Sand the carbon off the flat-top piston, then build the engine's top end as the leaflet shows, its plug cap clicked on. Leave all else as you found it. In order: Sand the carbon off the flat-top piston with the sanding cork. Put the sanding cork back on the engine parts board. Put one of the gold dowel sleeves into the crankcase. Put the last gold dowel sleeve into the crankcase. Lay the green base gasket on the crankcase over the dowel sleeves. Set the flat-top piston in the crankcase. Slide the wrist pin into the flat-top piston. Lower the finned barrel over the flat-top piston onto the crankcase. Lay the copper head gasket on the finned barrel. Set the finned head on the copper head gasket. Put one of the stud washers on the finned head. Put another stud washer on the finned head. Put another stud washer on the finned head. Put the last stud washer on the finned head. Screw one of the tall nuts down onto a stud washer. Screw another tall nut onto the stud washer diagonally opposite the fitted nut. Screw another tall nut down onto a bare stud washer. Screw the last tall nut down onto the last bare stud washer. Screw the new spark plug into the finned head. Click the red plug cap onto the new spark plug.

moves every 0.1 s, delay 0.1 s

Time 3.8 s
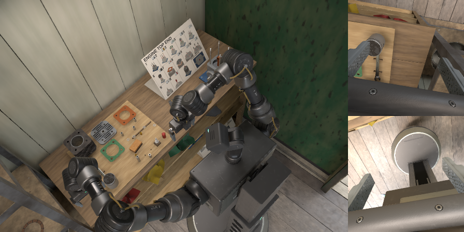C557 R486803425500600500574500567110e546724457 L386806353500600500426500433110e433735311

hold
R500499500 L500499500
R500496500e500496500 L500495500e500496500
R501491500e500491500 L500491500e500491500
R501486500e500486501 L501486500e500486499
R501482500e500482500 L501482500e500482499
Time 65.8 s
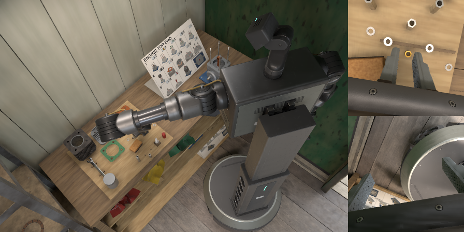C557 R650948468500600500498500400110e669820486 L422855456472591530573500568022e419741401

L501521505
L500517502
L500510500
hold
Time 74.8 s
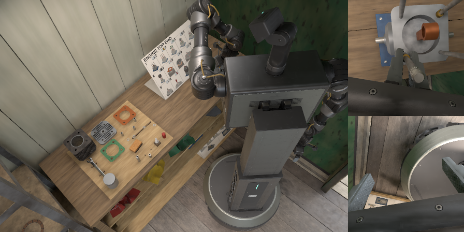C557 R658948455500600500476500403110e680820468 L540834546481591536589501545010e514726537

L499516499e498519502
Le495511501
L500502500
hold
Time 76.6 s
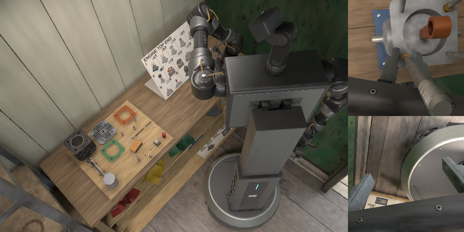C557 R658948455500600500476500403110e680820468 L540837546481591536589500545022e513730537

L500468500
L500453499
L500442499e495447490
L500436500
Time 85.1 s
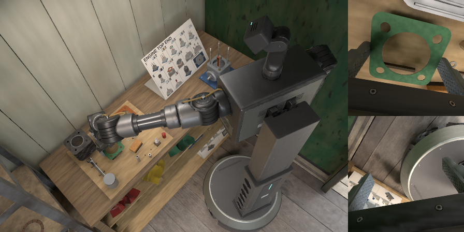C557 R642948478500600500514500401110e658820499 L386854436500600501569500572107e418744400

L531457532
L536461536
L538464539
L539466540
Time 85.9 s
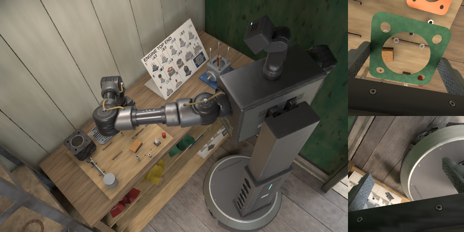C557 R642948478500600500514500401110e658820499 L412825465499600501569500572107e417736406

L539467539e504469540
L538466538e508464543
L538464538e511463542
L538465537e514466541
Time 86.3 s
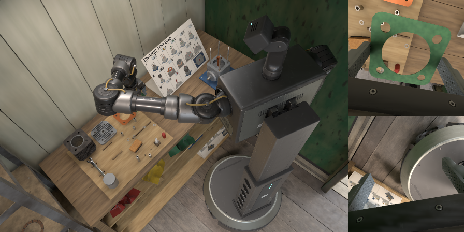C557 R642948478500600500514500401110e658820499 L429809484499600500569500572107e419721427

L537464537e518465541
L535466535e520467538
L531470532e520473534
L525478526
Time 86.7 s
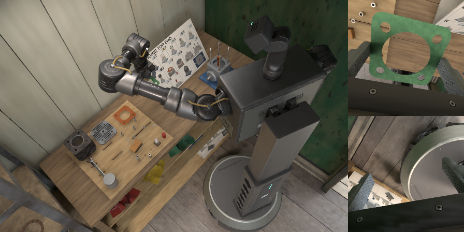C557 R642948478500600500514500401110e658820499 L443795499499600500569500572107e426708443

L518489518500500499500
L510496510
L504500504
hold
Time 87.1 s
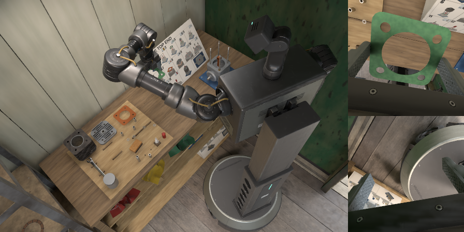C557 R642948478500600500514500401110e658820499 L448792504500600500569500572107e429706449

hold
hold
B500500496
B500500484
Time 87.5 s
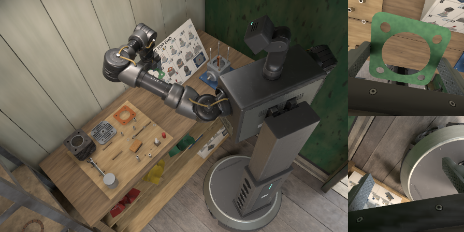C557 R642948478500600500514500401110e658820498 L448792504500600500569500572107e429706449

B500500467
R501500499 L501500501 B500500451
L502499502 B500500440
L503499502 B500500432
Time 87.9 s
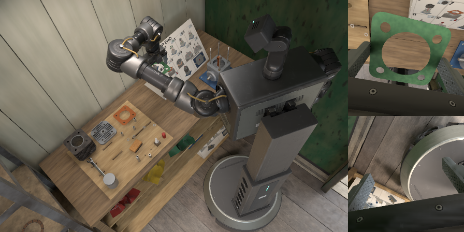C557 R648948471500600500504500400110e664820492 L457793517500600500576500564107e432706461

B500500429
B500500434
B500500442
B500500454
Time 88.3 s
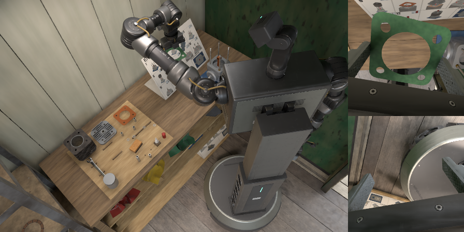C557 R657948455500600500482500402110e679820469 L482792542500600500589500546107e446706495

L498500499 B500500468
B500500485
R499500501 L497500499
hold
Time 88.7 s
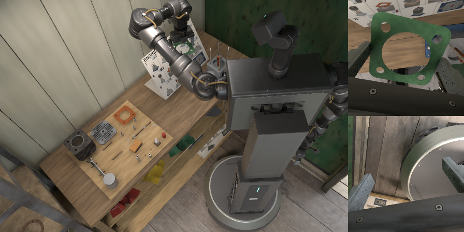C557 R659948450500600500476500403110e681820463 L489792547500600500591500541107e450706503

hold
hold
hold
L504491500500499500500e504490499
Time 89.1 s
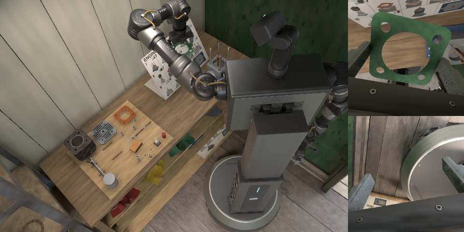C557 R658948450500600500476500403110e681820463 L488793547500600500591500541107e450706502

L509485501500497500500e510482500
L524487504500495500500e519484509
L540496507500494500500e528493519
L551505510500492500500e535500526
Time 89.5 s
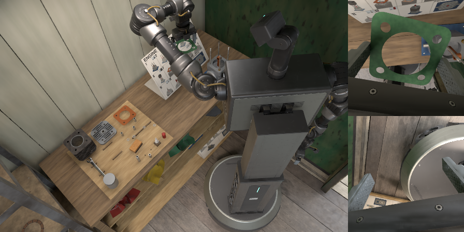C557 R658948450500600500476500403110e681820463 L497788548500600500589500546107e457701506

L556511511500490500500e540504528
L557513511500490500500
L557512510500490500500
L556511509500490499500
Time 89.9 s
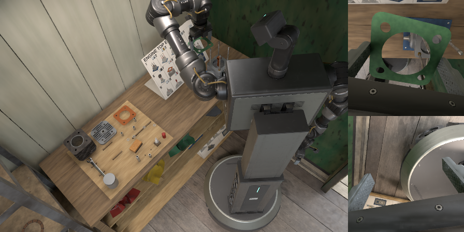C557 R659948450500600500476500403110e681820463 L520793554499600500581500558107e474703518

L554511509500490499500
L546515508500492500500
L536519506500494500500
L520519504501496499500
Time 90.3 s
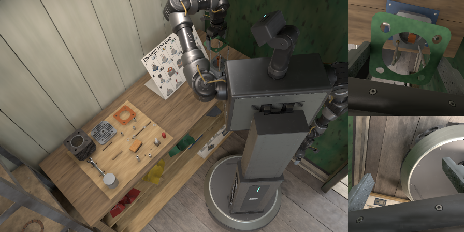C557 R659948450500600500476500403110e681820463 L539799558499600500574501568107e491709526

L508516502501497499500e508508504
L501510500
hold
hold
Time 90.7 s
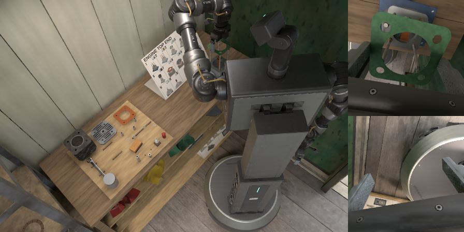C557 R658948450500600500476500403110e681820463 L541804558500600500572500570107e493711528

hold
L500507499
L500515499
L499524499
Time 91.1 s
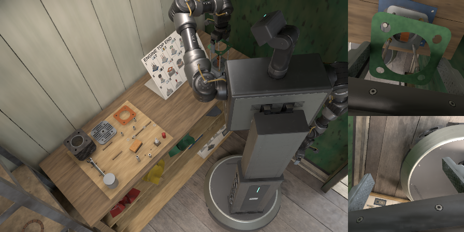C557 R659948450500600500476500403110e681820463 L541806558500600501572499570107e493713528

L500529500
L500537500
L500543500
L500546499
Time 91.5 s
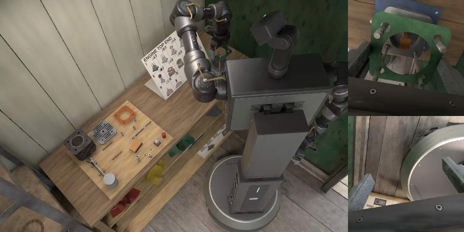C557 R659948450500600500476500403110e681820463 L541821558500600500572500570107e494723530

L500543500
L500535500
L500524500
L500512500
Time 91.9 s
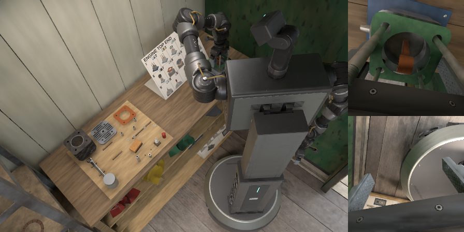C557 R659948450500600500476500403110e681820463 L541836558500600500572500569107e496734532

hold
hold
hold
L500500500
L500502499
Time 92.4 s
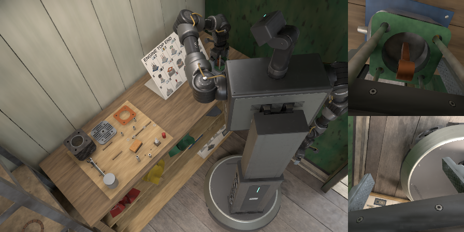C557 R659948450500600500476500403110e681820463 L541837558500600500572499569107e496735532

L500503499
L499504500e503498500
L499504500e502499501
L500503500
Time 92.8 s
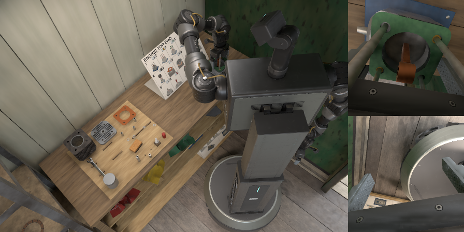C557 R658948450500600500476500403110e681820463 L541838558500600500572500570107e496735532

hold
hold
hold
L500499500
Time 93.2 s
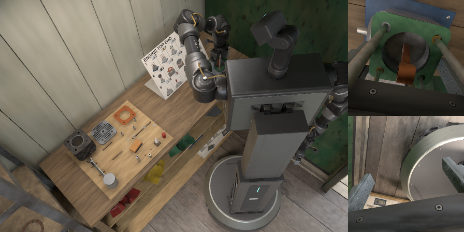C557 R658948450500600500476500403110e681820463 L541838558500600500572500569107e497735532

L500495500
L500494500
hold
hold
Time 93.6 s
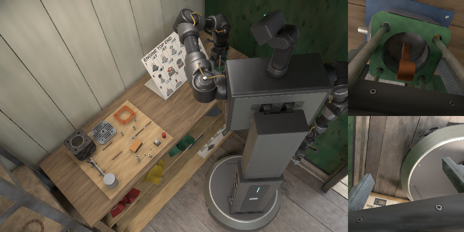C557 R658948450500600500476500403110e681820463 L541837558500600500572500570107e496734532

hold
L500501500
L500502500
L500503500
L500504500
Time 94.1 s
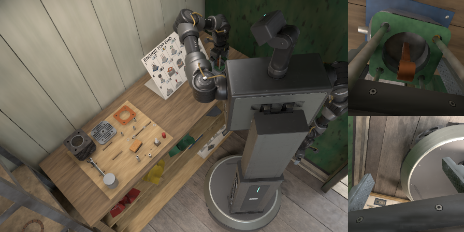C557 R659948450500600500476500403110e681820463 L541837558500600500572499570107e496734532

L500504499
L500504500
hold
L500501500
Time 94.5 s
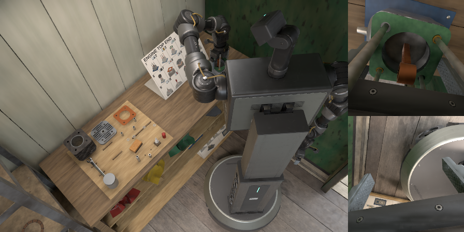C557 R659948450500600500476500403110e681820463 L541839558500600500572499569107e496736532

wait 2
L500500500500500500503
hold
L500494500
L500485499
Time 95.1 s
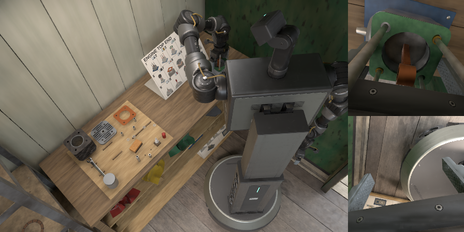C557 R659948450500600500476500403110e681820463 L541839558500600500572500569110e496735532

L500470500
L500455500
L499445500500498500500
L498440500499496500500e493458493
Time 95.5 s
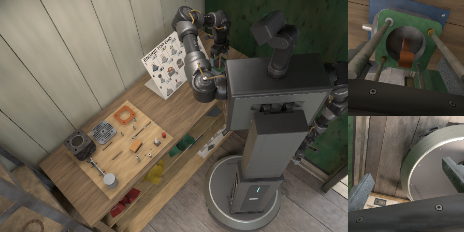C557 R659948450500600500476500403110e681820463 L541825558500600501572499570110e493724530

L495439500499494500500e491456490
L490438500500494501500
L482443500500493501500
L471449500499493500500e477463482
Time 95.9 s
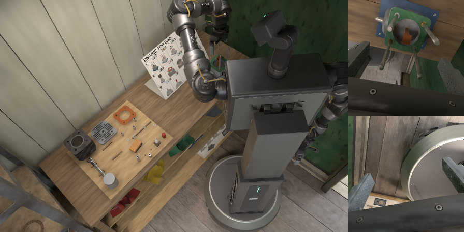C557 R659948450500600500476500403110e681820463 L538800558500600501566499575110e489707525

L458464498499492500500e468469479
L446484494500492500500e457483478
L441504490500492500500e452500480
L442517488499492500500e452511482
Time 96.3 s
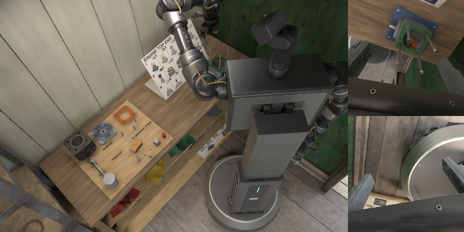C557 R659948450500600500476500403110e681820463 L520788556500600501557499582110e473700516

L444525485499491500500e454516482
L448529482500491500500e454521480
L451530480500492501500e456525479
L452532477500493501500
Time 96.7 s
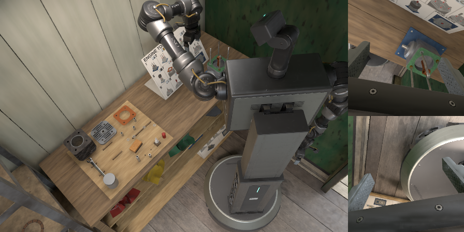C557 R658948450500600500476500403110e681820463 L500797550501600500548499588110e458705510

L454534477500493500500
L456538475500493500500
L463538477500493500500
L472538481500494500500
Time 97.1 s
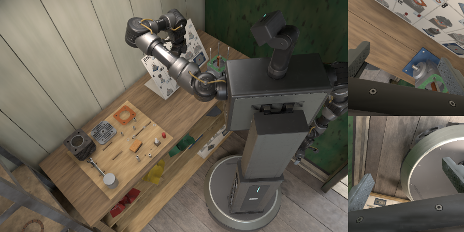C557 R658948450500600500476500403110e681820463 L480813538500600500538500593110e440719497

L483534488500496501500
L492526494500498501500
L497516498e497515499
L500507499500499500500
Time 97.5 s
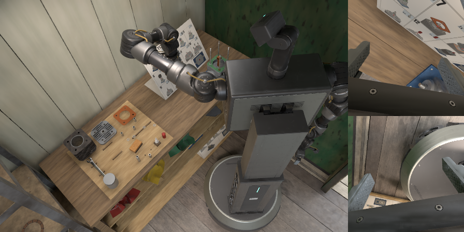C557 R658948450500600500476500403110e681820463 L474826533500600500533500595110e437727495

hold
hold
hold
hold
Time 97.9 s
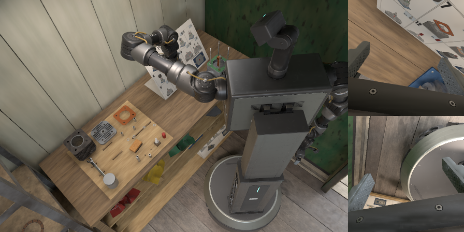C557 R658948450500600500476500403110e681820463 L473827533500600500532500595110e437728494

hold
B500500503
B500500511
B500500524
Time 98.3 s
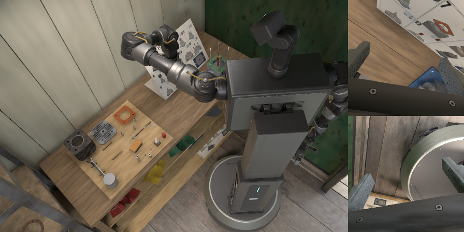C557 R658948451500600500476500403110e680820464 L473827533500600500531500595110e436728493

L499500500 B500500538
L498500499 B500500550
R499500501 B500500560
B500500567
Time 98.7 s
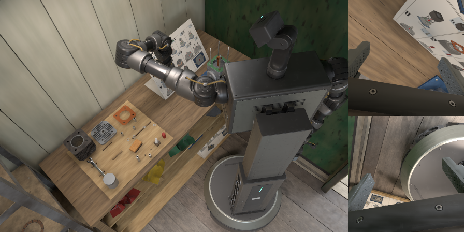C557 R654948460500600500488500401110e674820478 L461826519500600500520500598110e428728473

L499500499 B500500573
B500500577
B500500578
B500500577
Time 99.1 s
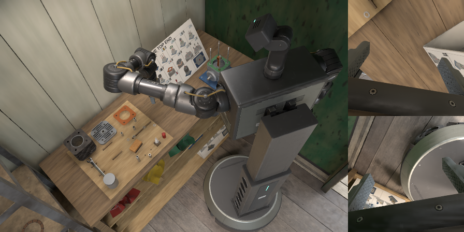C557 R646948474500600500507500400110e663820493 L444827495500600500501500600110e421728447

B500500575
B500500569
B500500561
B500500551
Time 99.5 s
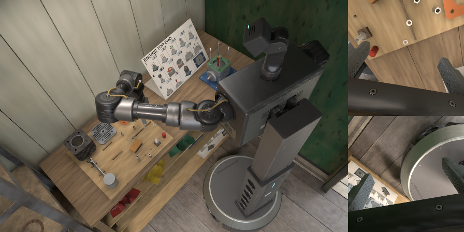C557 R631948488500600500531500405110e642820512 L430827461500600500477500597110e420728405

B500500541
L501500501 B500500529
R501500500 L501500502 B500500516
L501499503
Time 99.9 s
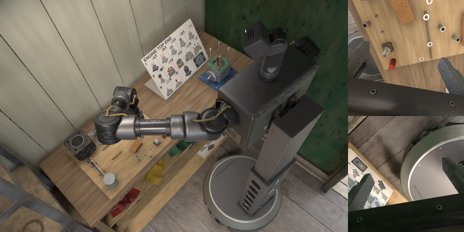C557 R624948494500600500541500409110e633820518 L427827444500600500467500594110e422728391

R501500500
hold
hold
hold
